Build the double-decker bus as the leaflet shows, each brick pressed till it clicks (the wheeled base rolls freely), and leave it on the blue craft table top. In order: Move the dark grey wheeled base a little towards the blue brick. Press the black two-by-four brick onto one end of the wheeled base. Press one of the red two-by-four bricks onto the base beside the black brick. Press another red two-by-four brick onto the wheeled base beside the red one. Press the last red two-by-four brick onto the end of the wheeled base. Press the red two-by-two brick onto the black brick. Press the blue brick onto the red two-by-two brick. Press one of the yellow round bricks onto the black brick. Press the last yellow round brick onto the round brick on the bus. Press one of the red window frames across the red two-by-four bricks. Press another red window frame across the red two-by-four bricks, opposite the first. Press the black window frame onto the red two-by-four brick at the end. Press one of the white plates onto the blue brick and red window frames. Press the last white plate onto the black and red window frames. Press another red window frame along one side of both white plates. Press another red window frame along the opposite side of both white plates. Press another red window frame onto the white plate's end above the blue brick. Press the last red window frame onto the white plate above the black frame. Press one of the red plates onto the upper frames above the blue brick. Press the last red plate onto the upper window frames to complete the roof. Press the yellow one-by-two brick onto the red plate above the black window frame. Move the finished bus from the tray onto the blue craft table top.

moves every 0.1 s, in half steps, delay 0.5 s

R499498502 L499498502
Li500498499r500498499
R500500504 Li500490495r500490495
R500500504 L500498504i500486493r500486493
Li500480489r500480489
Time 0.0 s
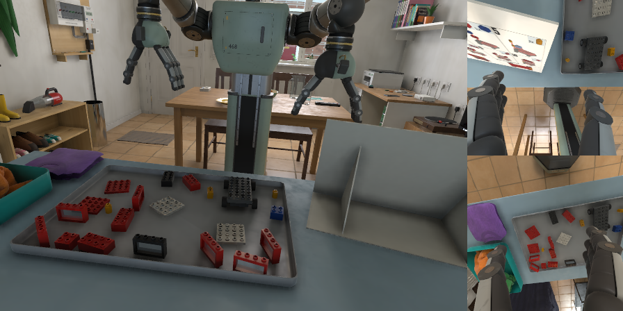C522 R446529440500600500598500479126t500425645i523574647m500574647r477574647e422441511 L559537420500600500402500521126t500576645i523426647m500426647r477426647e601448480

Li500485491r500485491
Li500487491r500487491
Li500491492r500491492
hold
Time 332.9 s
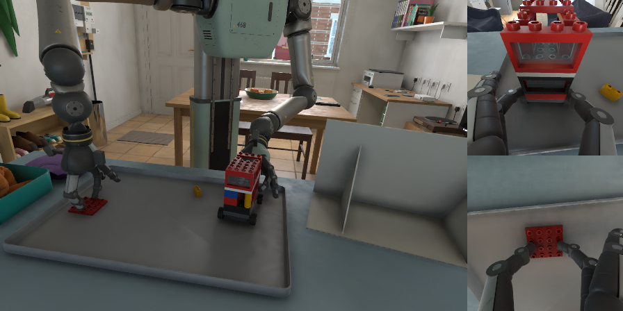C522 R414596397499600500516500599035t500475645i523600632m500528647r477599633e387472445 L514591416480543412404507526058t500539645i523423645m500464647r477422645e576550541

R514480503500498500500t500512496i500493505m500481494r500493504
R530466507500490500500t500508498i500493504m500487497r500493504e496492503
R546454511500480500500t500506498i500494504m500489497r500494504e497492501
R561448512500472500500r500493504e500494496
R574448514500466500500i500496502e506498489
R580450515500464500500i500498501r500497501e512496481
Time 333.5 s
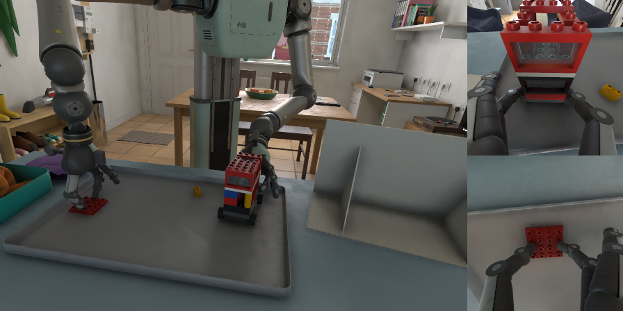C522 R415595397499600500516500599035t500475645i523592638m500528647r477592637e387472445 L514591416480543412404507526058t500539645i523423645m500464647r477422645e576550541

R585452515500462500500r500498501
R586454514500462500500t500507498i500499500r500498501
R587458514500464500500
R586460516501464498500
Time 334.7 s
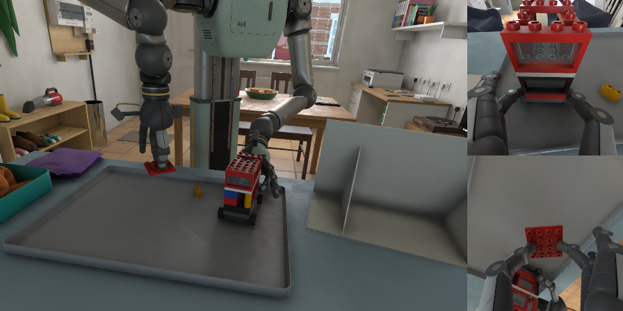C522 R462567405500600500446500584035t500475645i523581644m500528647r477580644e401468429 L514591416480543412404507526058t500539645i523423645m500464647r477422645e576550541

R589464515500464500500e585444463
R591472516500462500500e592454467
R589484515500464500500
R578504514501464498500
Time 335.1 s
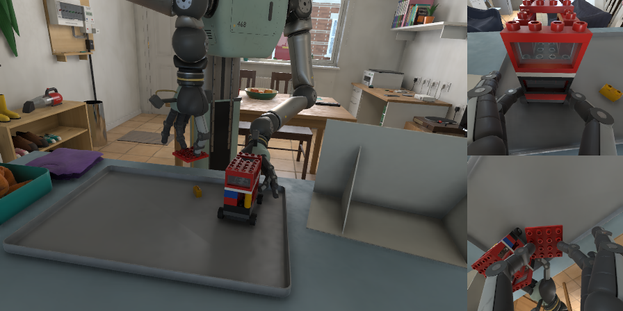C522 R484558408500600500423500564035t500475645i523581644m500528647r477580644e416464419 L514591416480543412404507526058t500539645i523423645m500464647r477422645e576550541

R566520512501466498500
R541526508500480500500
R520524506
R506514506
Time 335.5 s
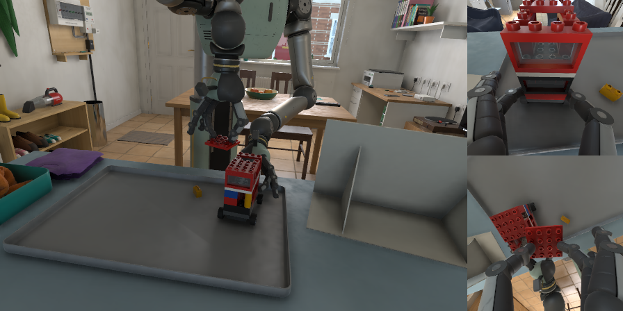C522 R501553410500600500410500543035t500475645i523581644m500528647r477580644e435454412 L514591416480543412404507526058t500539645i523423645m500464647r477422645e576550540

R500506504
hold
hold
hold
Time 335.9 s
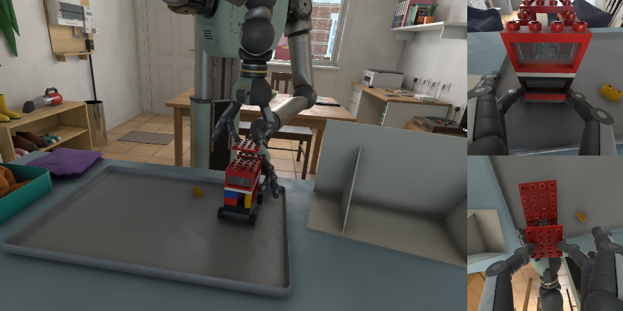C522 R513557412500600501403500525035t500475645i523581644m500528647r477580644e446456409 L514591416480543412404507526058t500539645i523423645m500464647r477422645e576550540

R499506497
R497512494498500499500
R497512494
R497506496
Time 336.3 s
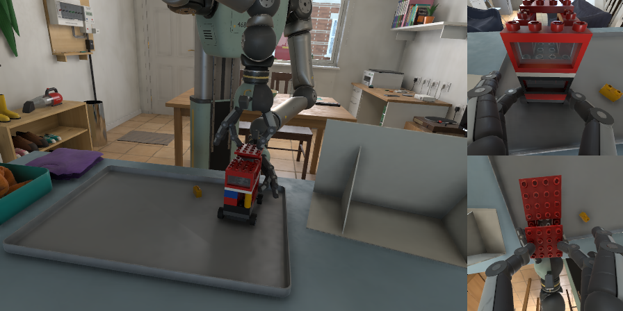C522 R513559412500600501403500525035t500475645i523581644m500528647r477580644e446457409 L514591416480543412404507526058t500539645i523423645m500464647r477422645e576550540

R500504500
R499502502
R499502502
R499502502
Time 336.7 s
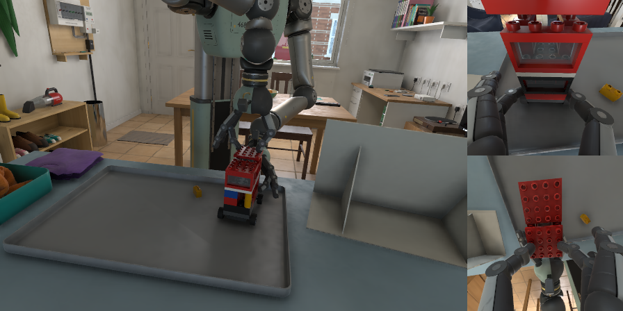C522 R512561411501600500403500526035t500475645i523581644m500528647r477580644e445458409 L514591416480543412404507526058t500539645i523423645m500464647r477422645e576550540

R500500500
Rt500508498i500499500m500487497r500499500
R502502501t500509497i500498501m500485496
R504502502t500511497i500498501m500483495r500498500
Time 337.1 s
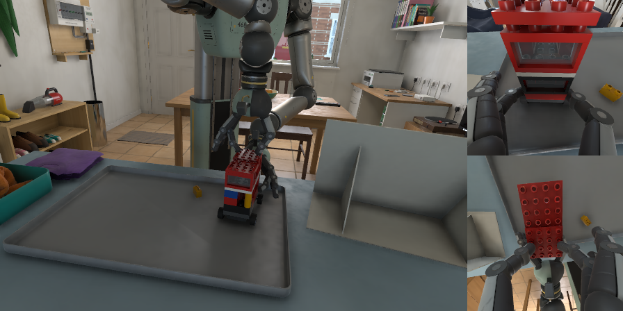C522 R512562410501600500403501525035t500475645i523581644m500528647r477580644e445458409 L514591416480543412404507526058t500539645i523423645m500464647r477422645e576550540

R502502505t500512496m500481494
R501502507t500513496m500479493r500499501
R497502505t500514496i500499500m500478493
R496502503
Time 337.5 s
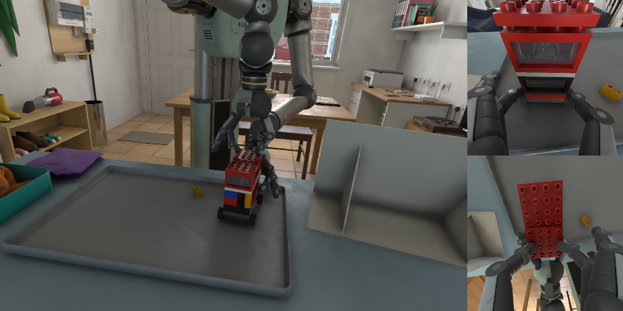C522 R512562410501600500403501525035t500475645i523580644m500528647r477579644e445459409 L514591416480543412404507526058t500539645i523423645m500464647r477422645e576550540

R497502501
R498504499
R500506500
R501508503499500502500
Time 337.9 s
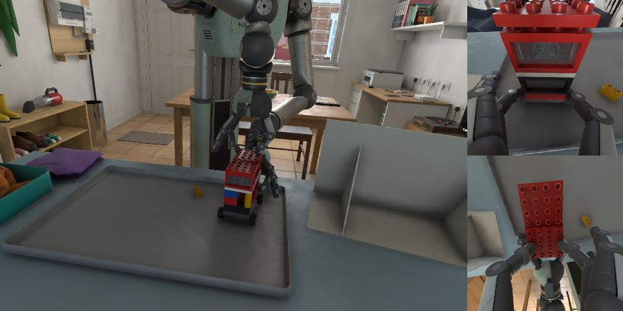C522 R512562411501600500403501525035t500475645i523578645m500528647r477578645e445459409 L514591416479543412404507526058t500539645i523423645m500464647r477422645e576550541

R501516503
R499524502
R499528502
R497532501
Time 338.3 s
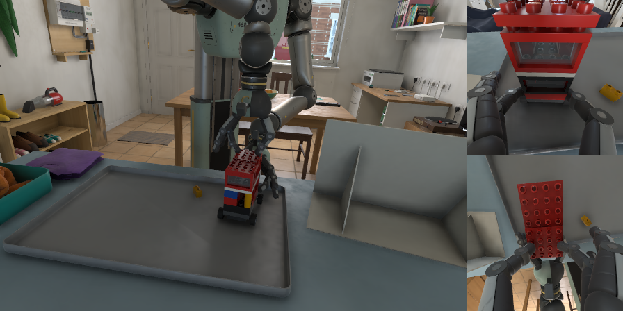C522 R512562410501600500403501525035t500475645i523578645m500528647r477578645e445459409 L514591416480543412404507526058t500539645i523423645m500464647r477422645e576550540

R496532503
R496536503
hold
R495534502
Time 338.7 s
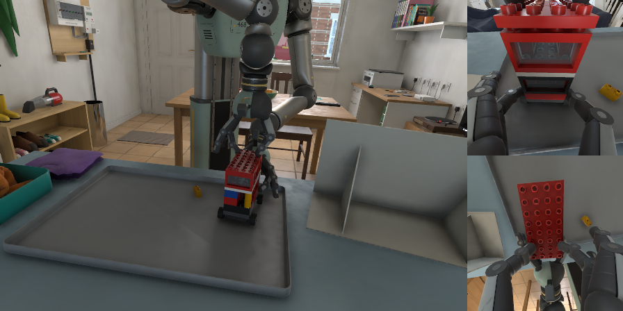C522 R513563410500600500403501525036t500476645i523578645m500529646r477578645e446459409 L514591416480543412404507526058t500539645i523423645m500464647r477422645e576550540

R495524502
R495514502
R495506502
R494502503
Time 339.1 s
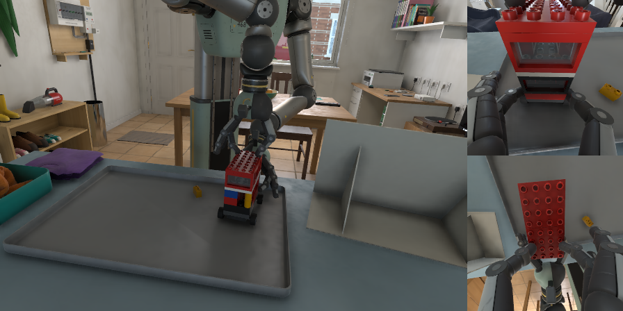C522 R513563410500600499403501525036t500477644i523578645m500531645r477578645e447460409 L514591416480543412404507526058t500539645i523423645m500464647r477422645e576550540

R495500504e500492500
R498502504e503494499
hold
hold
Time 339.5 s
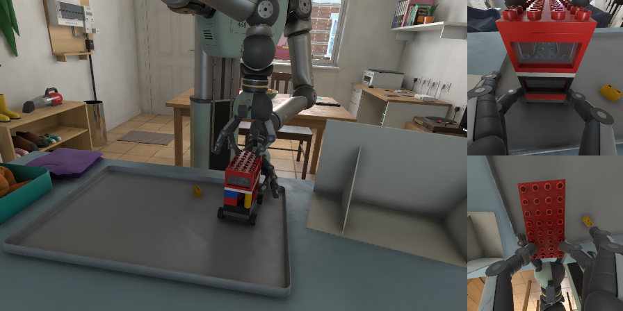C522 R513563410500600500403500525036t500476644i523578645m500530646r477578645e446460409 L514591416480543412404507526058t500539645i523423645m500464647r477422645e576550540

hold
Rt500513496
Rt500508498i500506497m500484496r500506497
Rt500498500i500517491m500496499r500517490
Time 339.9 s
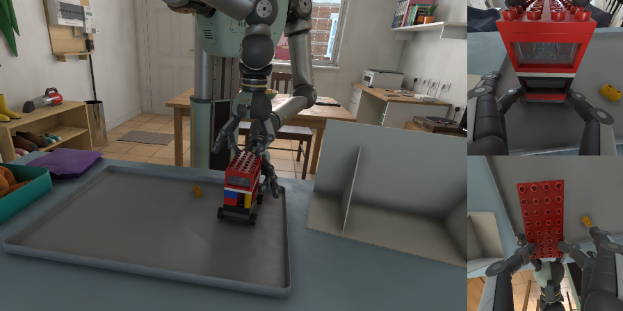C522 R512563410500600500403500525035t500475645i523578645m500528647r477578645e446459409 L514591416480543412404507526058t500539645i523423645m500464647r477422645e576550540

Rt500491500i500520488m500504500r500518489
Rt500490500i500516489m500505500
Rt500489500i500511491m500506500r500512491
Rt500490500m500506500
Rt500496500m500506501
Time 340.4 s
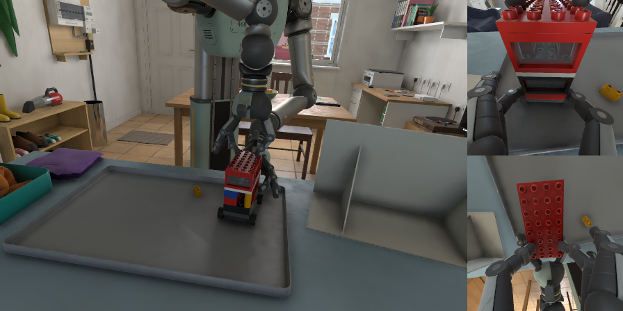C522 R512563410500600500403500525035t500475645i523580644m500528647r477580644e446459409 L514591416480543412404507526058t500539645i523423645m500464647r477422645e576550540

R498498504t500499500m500506501
R493490505t500502500
R486476506500502500500m500500501
R475460509500508500500t500505500m500496500
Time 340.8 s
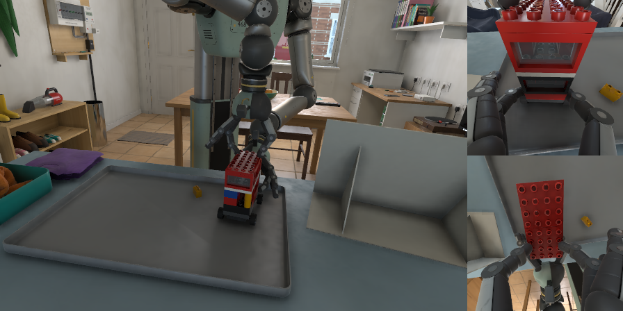C522 R512563410500600500403500525046t500466645i523600631m500530646r477599632e446459409 L514591416480543412404507526058t500539645i523423645m500464647r477422645e576550540

R463454514500518500500m500495500
R448464518499526502500t500504501m500495500
R437484521501534503500t500502500i500500501m500495499
R438514519501536503500t500507499i500497503m500489498r500498502
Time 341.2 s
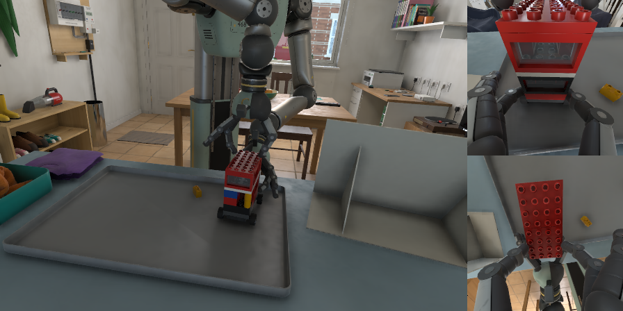C522 R511562411500600500403500525054t500464645i523602629m500536647r477602630e444458409 L514591416480543412404507526058t500539645i523423645m500464647r477422645e576550540

R446540517501538503500t500501500i500500501m500498500r500500499
R454554514503536504500
R461560513502536501500i500502498m500504501
R465564511502536501500r500504496e483530507
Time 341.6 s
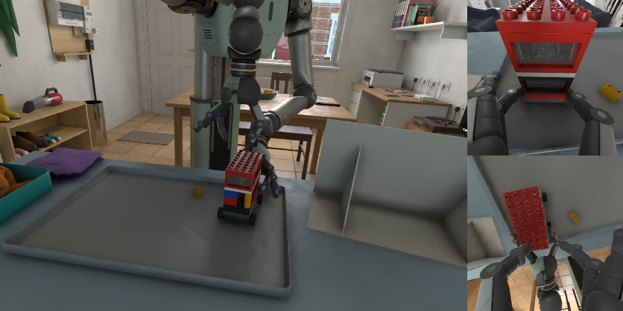C522 R502554413499600500408500540045t500468645i523602629m500531647r477602629e433456412 L514591416480543412404507526058t500539645i523423645m500464647r477422645e576550540

R467566512502538501500r500504496e488526505
R468566513502538501500r500504496
R469562511502536501500
R475550509502532501500
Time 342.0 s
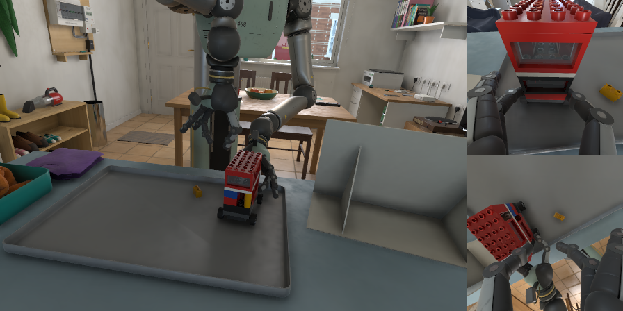C522 R489565416498600502425497566039t500470645i523602630m500527646r477599632e425462415 L514591416480543412404507526058t500539645i523423645m500464647r477422645e576550540

R480536508500526500500
R490520506499514502500r500504496
R496506503
R501500503500500500500
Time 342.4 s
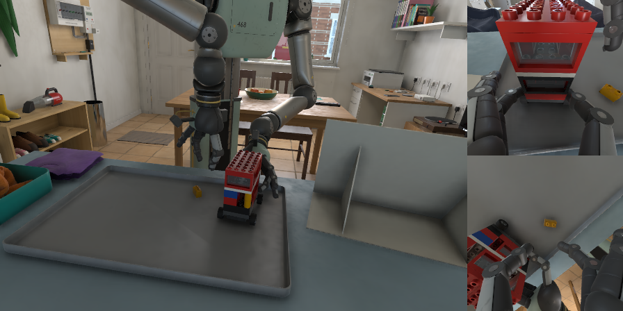C522 R482580418498600504447495584041t500470645i523602629m500528647r477599633e421469416 L514591416479543412404507526058t500539645i523423645m500464647r477422645e576550540

hold
Rr500504496
hold
hold
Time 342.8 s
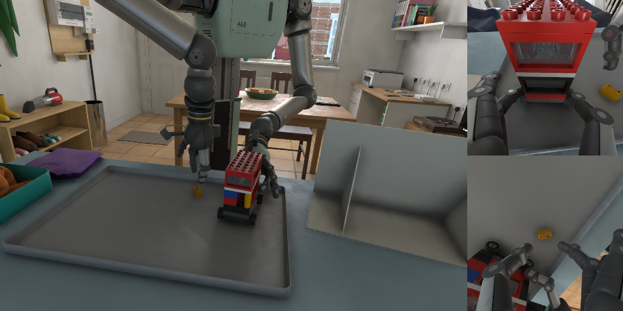C522 R480585419497600505457495590041t500470645i523602629m500528647r477598633e421471417 L514591416480543412404507526058t500539645i523423645m500464647r477422645e576550541

R500510504
R499524506500502500500r500506494
R499534506
R500534504r500504496
R501530503r500504496
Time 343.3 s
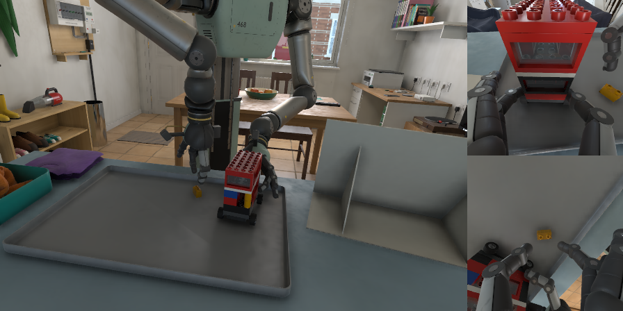C522 R479585419498600505457495590041t500470645i523602629m500528647r477598633e420471417 L514591416480543412404507526058t500539645i523423645m500464647r477422645e576550540

R501522503
R501514503r500504496
R501508503
hold
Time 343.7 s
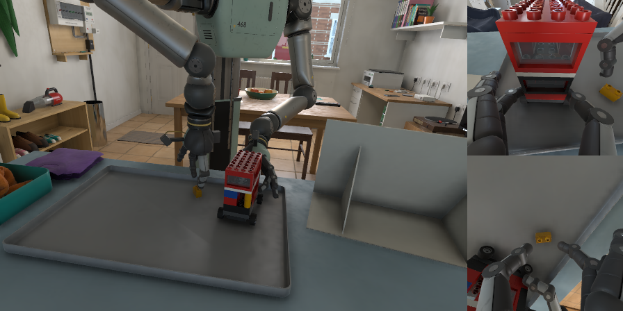C522 R479591420498600505458494591041t500470645i523602629m500528647r477599632e422474416 L514591416480543412404507526058t500539645i523423645m500464647r477422645e576550540

hold
Rt500502500m500498500
Rt500505500m500495500
hold
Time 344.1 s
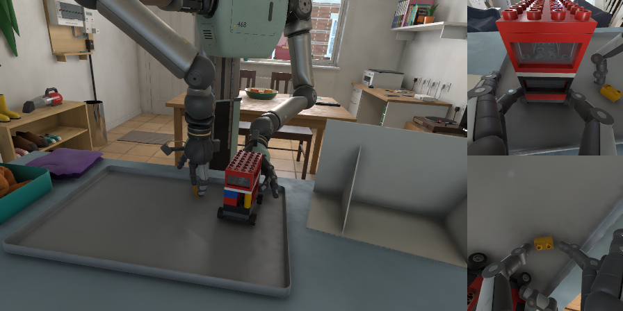C522 R479596420498600505458494591041t500470645i523602629m500528647r477598633e424476416 L514591416480543412404507526058t500539645i523423645m500464647r477422645e576550540

Rt500505500m500495500
Rt500505500m500495500
Rt500505500m500495500
Rt500501500m500499500
Rt500505498i500498502m500491497r500503497
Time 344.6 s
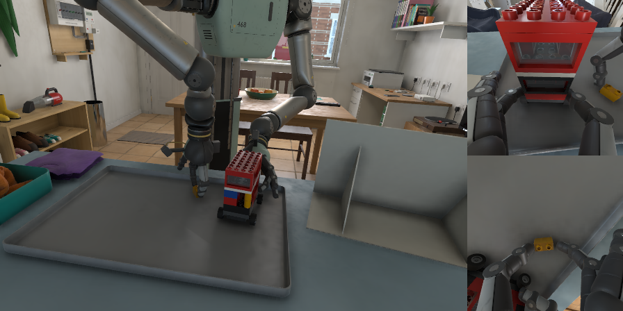C522 R479596420498600505458495591033t500474645i523602629m500524647r477598633e424476416 L514591416480543412404507526058t500539645i523423645m500464647r477422645e576550540

Rt500511496i500494505m500482493r500500499
Rt500515495m500477491r500497502
R501496503i500494505r500496503
R504488502t500515495i500494505r500496503
R511478501i500494505r500498501
R518462500500492500500i500493505r500499500
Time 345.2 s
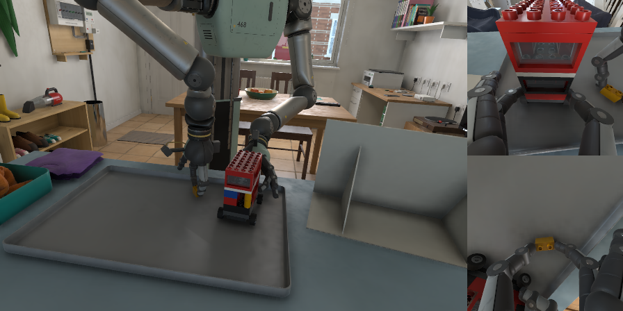C522 R479596420498600505458495591028t500476645i523602630m500522647r477598634e424476416 L514591416480543412404507526058t500539645i523423645m500464647r477422645e576550540

R525448500500482500500e514472491
R530430500500474500500
R534420500499468502500i500498501r500503498
R534416500499464502500i500497502
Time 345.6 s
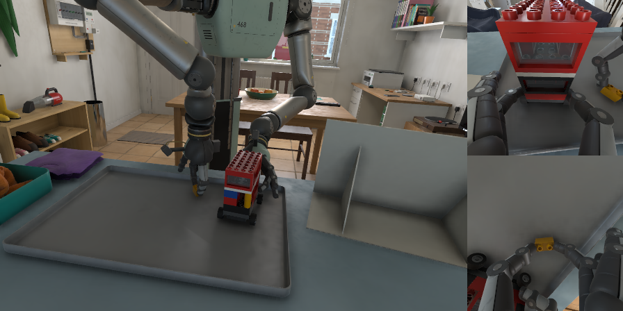C522 R480594420498600505458495591026t500477645i523595636m500521646r477590640e424476416 L514591416480543412404507526058t500539645i523423645m500464647r477422645e576550540

R534414500502464501500
R534412500502464501500
R534414500500464500500e525454495
R541418499500464500500e535438494
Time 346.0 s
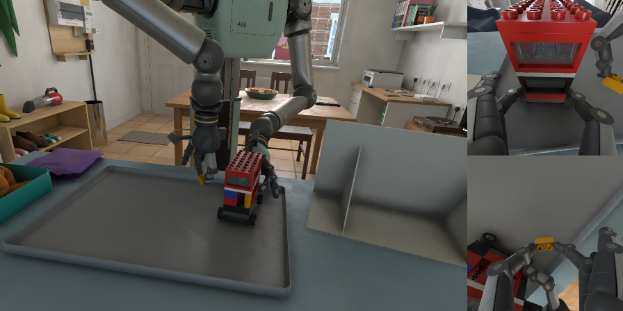C522 R485582419498600505445495583026t500477645i523589640m500521646r477585643e426469414 L514591416479543412404507526058t500539645i523423645m500464647r477422645e576550541

R546424499501466503500i500501499e547434493
R560440498501464503500e564448491
R568468495500464500500e573470491
R561506496500466500500i500498501
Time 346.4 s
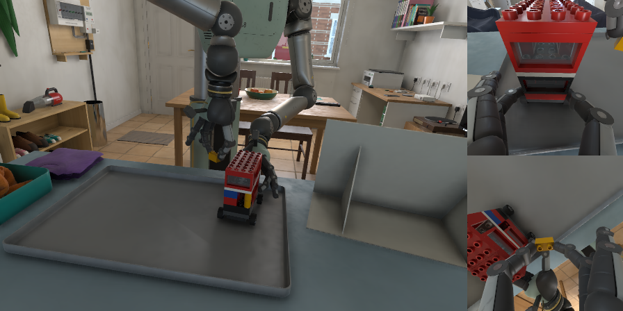C522 R493564419496600504424494565026t500477645i523586642m500521646r477585643e430460413 L514591416480543412404507526058t500539645i523423645m500464647r477422645e576550540

R548534498500470500500
R530538500500482500500i500496502
R518526500
R508512502
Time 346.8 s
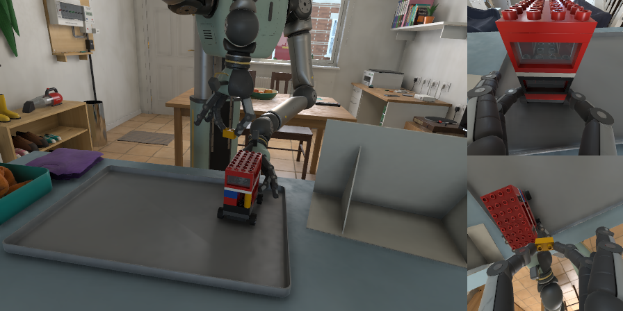C522 R504550418494600503410494543026t500477645i523586641m500521646r477585643e443449411 L514591416480543412404507526058t500539645i523423645m500464647r477422645e576550540

R503504504i500497501
R501500503
Ri500497501
Ri500497501
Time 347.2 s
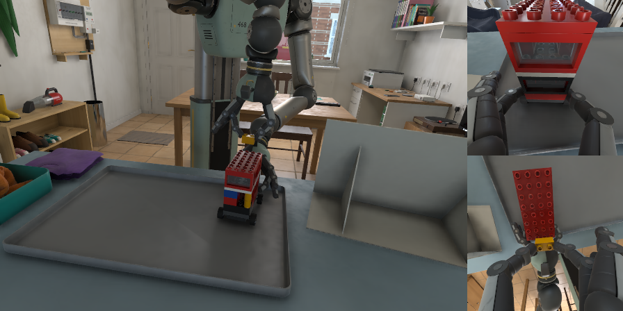C522 R513556416494600502404493526026t500477645i523584643m500521646r477585643e452451409 L514591416479543412404507526058t500539645i523423645m500464647r477422645e576550540

hold
hold
R501504503499498497500
R501508503
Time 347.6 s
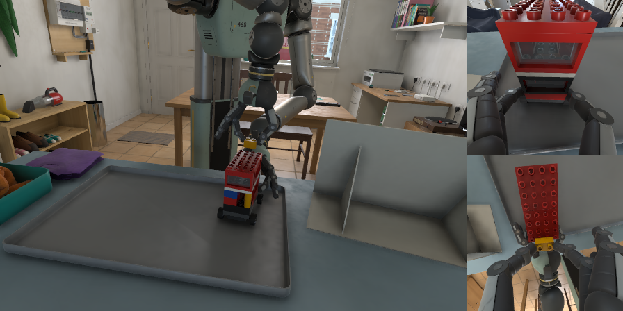C522 R514557416494600502404494526026t500477645i523579644m500521646r477585643e453452409 L514591416479543412404507526058t500539645i523423645m500464647r477422645e576550540

R501510503
R501510503
R501506503
R501502503
R499500502
R500500500
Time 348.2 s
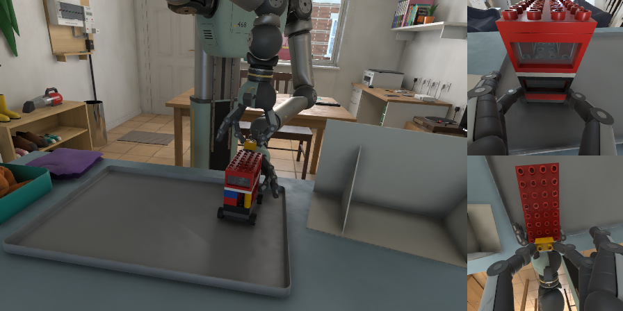C522 R514559416495600502403495526026t500477645i523578645m500521646r477585642e452453409 L514591416480543412404507526058t500539645i523423645m500464647r477422645e576550540

R502500501
R504500505
R503498506
R501498507
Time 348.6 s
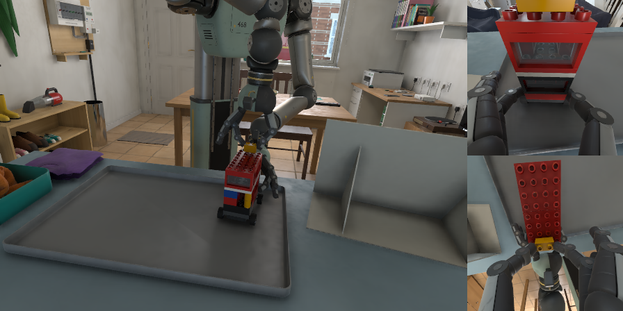C522 R514560416495600502403495525026t500477645i523578645m500521646r477585642e452454409 L514591416479543412404507526058t500539645i523423645m500464647r477422645e576550540

R498500504
R495500502
R497500501
R500500500
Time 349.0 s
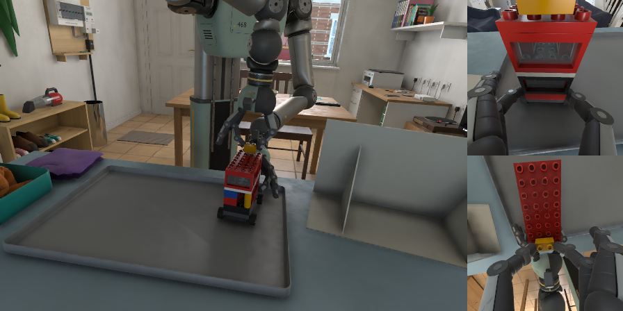C522 R514560416495600502403495526026t500477645i523578645m500521646r477585642e453454409 L514591416480543412404507526058t500539645i523423645m500464647r477422645e576550540

R502502501
R501504503
R501508503
R501510503
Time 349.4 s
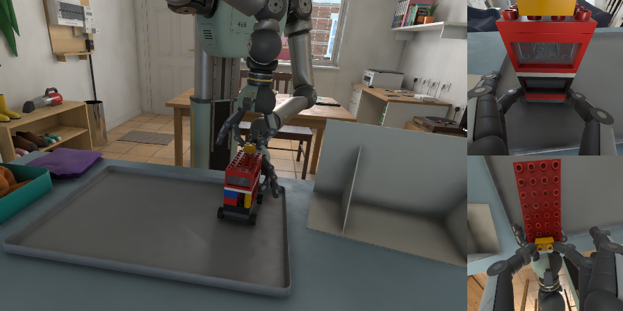C522 R514560417496600502403495526026t500477645i523578645m500521646r477585642e452454409 L514591416479543412404507526058t500539645i523423645m500464647r477422645e576550540

R501508503
R501510503
hold
R499512502
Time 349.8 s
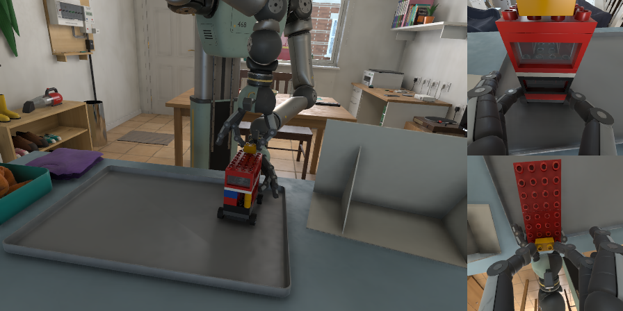C522 R514561416495600502403495526026t500477645i523578645m500521646r477585642e453454409 L514591416480543412404507526058t500539645i523423645m500464647r477422645e576550540

hold
hold
R498506504
R498500504
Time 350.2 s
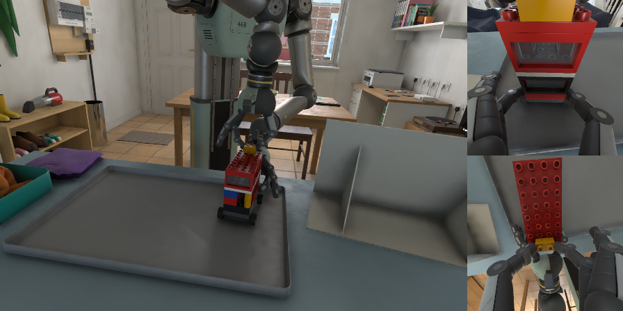C522 R514561416495600501403495525026t500478644i523578645m500521646r477586642e453455409 L514591416480543412404507526058t500539645i523423645m500464647r477422645e576550540

R499500502
R499500502
hold
R500500504
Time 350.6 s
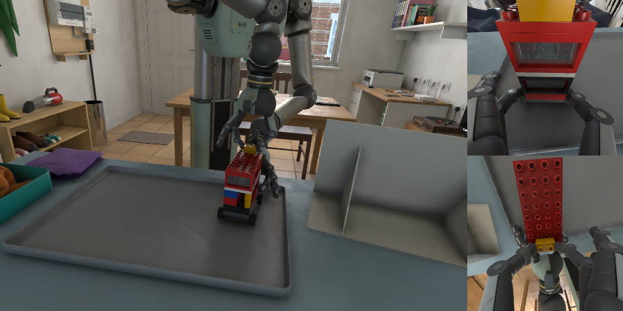C522 R514561416495600501403495525026t500478644i523578645m500521646r477586642e453455409 L514591416480543412404507526058t500539645i523423645m500464647r477422645e576550540

hold
hold
hold
Rt500511496m500482494
Rt500504499m500493498r500501499
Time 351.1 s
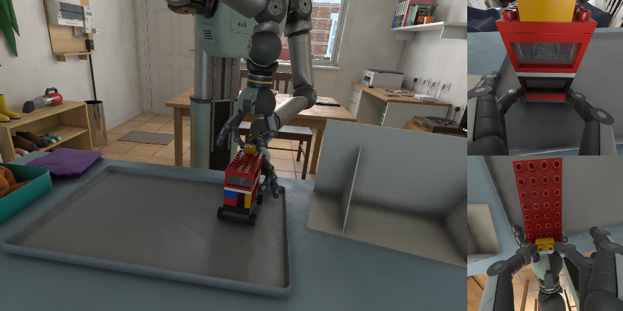C522 R514561416495600502403495526026t500478644i523578645m500521646r477586642e453455409 L514591416479543412404507526058t500539645i523423645m500464647r477422645e576550540

Rt500499500m500500501r500501500
Rm500501500
Rt500499500
Rm500501499
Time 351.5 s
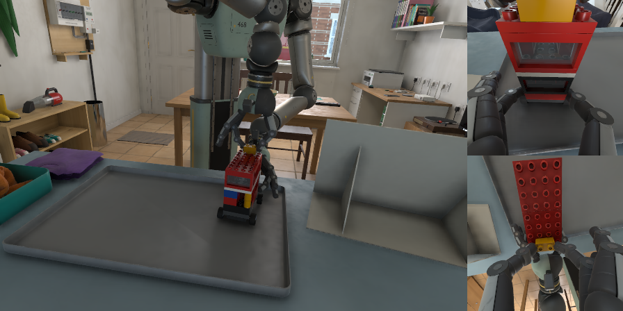C522 R514561416495600502403495526026t500478644i523578645m500521646r477586642e453455409 L514591416479543412404507526058t500539645i523423645m500464647r477422645e576550540

Rt500497500i500502499m500502500
Rt500494500i500508496m500506500r500505497
Rt500493500i500514493r500510493
Rt500495500i500514492m500504500r500512491
R501496503t500498500i500513491r500509493
